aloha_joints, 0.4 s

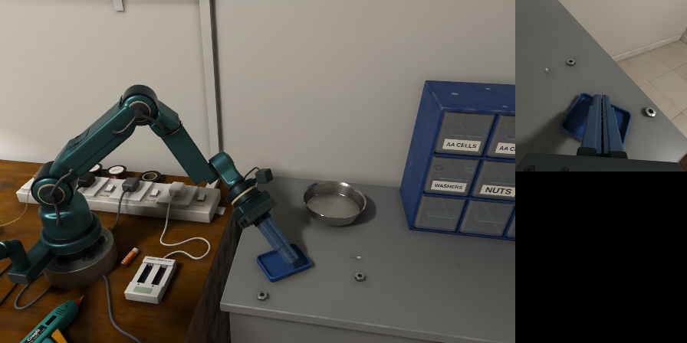R joints -22 45 109 -105 44 -31, 448 24 36, 68 -44 -58, -55 -84 0, 1. Camera 481 -533 579, -15 84 -53, 99 17 0
[-0.381, 0.789, 1.911, -1.827, 0.760, -0.533, 0.01]

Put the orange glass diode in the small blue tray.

[-0.397, 0.802, 1.977, -1.929, 0.762, -0.422, 0.00]
